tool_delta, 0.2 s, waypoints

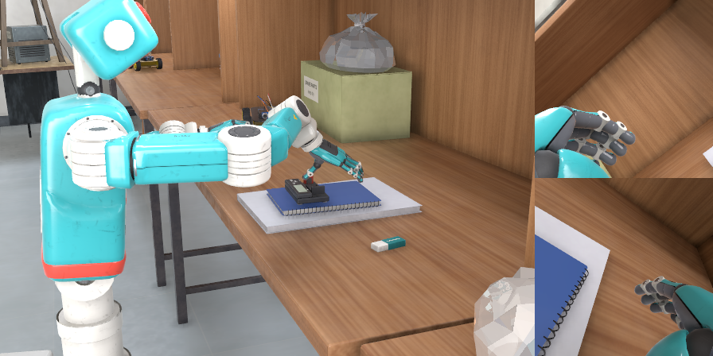R 116 362 1202, 2 96 28, 100 -1 -3, 63, tips 10 -21 74, 14 82 74, 2 82 75, -8 83 72, -20 80 58. L -54 335 1409, 82 58 2, -55 79 -28, 30, tips 10 -11 82, 14 -51 83, 2 -51 82, -9 -52 80, -18 -53 72. Camera 456, -1 29 96, 100 3 0

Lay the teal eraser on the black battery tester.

R446528481491504526500t500500500i500500500r500500500l500500500 L499500500500500500499t500500500i500500500r501501500l500500500
